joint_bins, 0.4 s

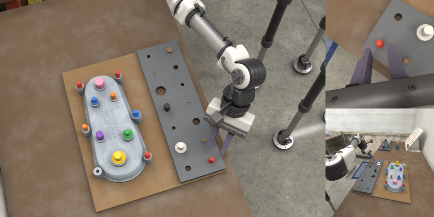R joints 21 91 -84 124 65 -79 -116, 635 342 75, 41 36 -84, 66 -75 0, 25. Torso joints 564. Base. Camera 885 650 1134, -14 -39 -91, -93 36 -1

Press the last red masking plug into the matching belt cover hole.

122 122 118 117 118 135 125 57 128 128 128 128
